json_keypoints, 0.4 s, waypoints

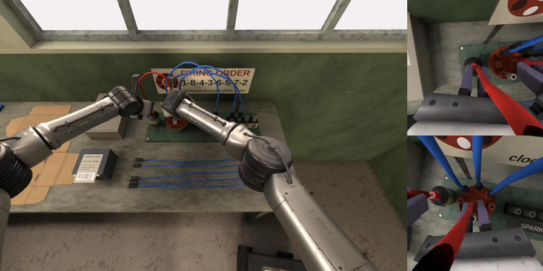R 712 121 143, 54 18 -82, 34 -94 2, 14. L 709 232 151, 54 -14 -83, -25 -97 -1, 14. Base. Head 0 58. Camera 229 0 709, 53 0 -85, 0 -100 0
{"right": {"points": [646.4, 99.0, 241.0, 705.8, 137.0, 142.4, 717.4, 105.2, 143.0]}, "left": {"points": [644.2, 248.1, 250.4, 705.1, 215.5, 150.9, 713.7, 248.3, 151.1]}, "base": [0.0, 0.0, 0.000], "head": [-0.001, 1.011]}

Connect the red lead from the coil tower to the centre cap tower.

{"right": {"points": [647.8, 98.7, 237.9, 709.6, 130.0, 139.4, 716.5, 111.2, 139.8]}, "left": {"points": [645.1, 249.2, 246.4, 707.8, 223.4, 146.8, 712.8, 242.8, 147.0]}, "base": [-0.1, 0.1, 0.000], "head": [0.005, 1.011]}
